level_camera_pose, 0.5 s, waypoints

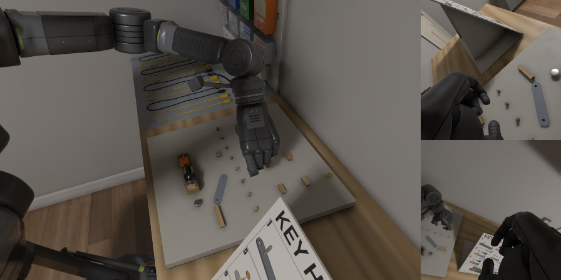R -176 -29 249, 0 100 0, 100 0 1, 11, tips 18 29 106, 17 65 108, 6 44 74, -10 40 66, -21 39 60. L 34 438 357, -1 100 1, -12 -1 99, 15, tips 17 -26 107, 17 -68 108, 7 -44 74, -10 -40 66, -21 -39 59. Base. Camera 533, -8 70 71, 99 12 0
R456493312500600500600500501011t500500500i500500500m500500500r500500500l500500500 L508610339499600501488499599015t500500500i500500500m500500500r500500500l500500500 B500500500

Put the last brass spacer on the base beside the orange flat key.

R456493312500600500600500501012t500499500i500501500r500500499l501500500 L534609340500600500408500540016t499501500
